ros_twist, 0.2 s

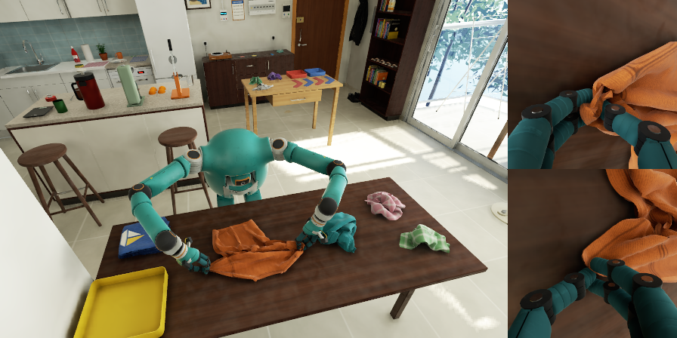R 607 -226 24, 0 46 -89, 9 89 45, 0, tips 0 -5 146, 12 6 148, -12 1 145. L 593 190 29, 0 -41 -91, 21 -89 40, 0, tips 0 10 146, 12 -6 147, -12 -4 146. Base. Camera 1272 -115 959, -81 14 -58, 20 98 -5

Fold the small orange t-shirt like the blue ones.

right_twist: {linear: {x: 0.012, y: 0.003, z: -0.013}, angular: {x: 0.00, y: 0.00, z: 0.00}}
right_gripper: {position: 0.001}
right_thumb: {thumb_x: 0.000, thumb_y: 0.000, thumb_z: 0.000}
right_index: {index_x: 0.000, index_y: 0.000, index_z: 0.000}
right_middle: {middle_x: 0.000, middle_y: 0.000, middle_z: 0.000}
left_twist: {linear: {x: -0.002, y: -0.006, z: -0.013}, angular: {x: 0.00, y: 0.00, z: 0.00}}
left_gripper: {position: 0.000}
left_thumb: {thumb_x: 0.000, thumb_y: 0.000, thumb_z: 0.000}
left_index: {index_x: 0.000, index_y: 0.000, index_z: 0.000}
left_middle: {middle_x: 0.000, middle_y: 0.000, middle_z: 0.000}
cmd_vel: {linear: {x: 0.000, y: 0.000}, angular: {z: 0.00}}
